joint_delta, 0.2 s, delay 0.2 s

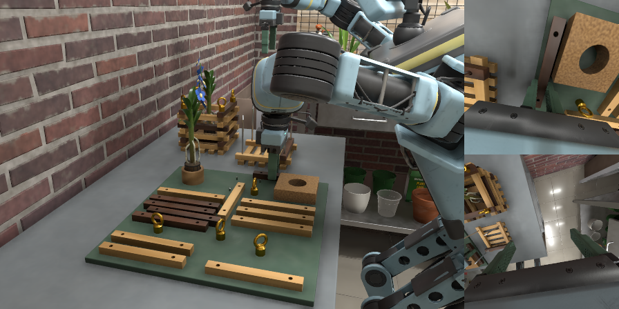R joints 158 41 -103 80 -64 106 -140, 534 -284 287, 0 0 -100, 0 -100 0, 110. L joints 145 41 -118 125 -81 71 78, 416 174 30, 0 1 -100, -2 100 1, 17. Torso joints 357. Base. Camera 253 1066 433, 27 -89 -36, -96 -29 0

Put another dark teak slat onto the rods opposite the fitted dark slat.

R500501500501500500500500 L522503523495535526474483 B500500500
